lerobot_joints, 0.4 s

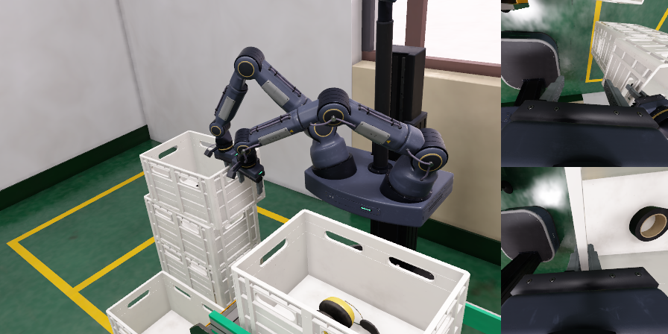R joints 37 28 -35 106 7 36 -72, 204 -554 729, -9 4 -100, 1 -100 -4, 12. L joints -52 74 4 57 4 63 53, 334 -320 816, -25 -23 -94, 0 -97 24, 77. Torso joints 419. Camera 1352 715 1681, -62 -62 -48, -67 74 -10
{"right_j1.pos": 37.2, "right_j2.pos": 28.4, "right_j3.pos": -35.3, "right_j4.pos": 105.5, "right_j5.pos": 7.4, "right_j6.pos": 35.9, "right_j7.pos": -72.0, "right_grip.pos": 11, "left_j1.pos": -52.4, "left_j2.pos": 73.6, "left_j3.pos": 4.3, "left_j4.pos": 56.7, "left_j5.pos": 4.3, "left_j6.pos": 62.9, "left_j7.pos": 52.7, "left_grip.pos": 70, "t1.pos": 419.2}

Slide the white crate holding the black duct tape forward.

{"right_j1.pos": 27.0, "right_j2.pos": 23.6, "right_j3.pos": -38.4, "right_j4.pos": 119.5, "right_j5.pos": 3.5, "right_j6.pos": 28.7, "right_j7.pos": -63.4, "right_grip.pos": 0, "left_j1.pos": -52.5, "left_j2.pos": 73.7, "left_j3.pos": 4.3, "left_j4.pos": 56.7, "left_j5.pos": 4.3, "left_j6.pos": 62.9, "left_j7.pos": 52.7, "left_grip.pos": 70, "t1.pos": 419.6}
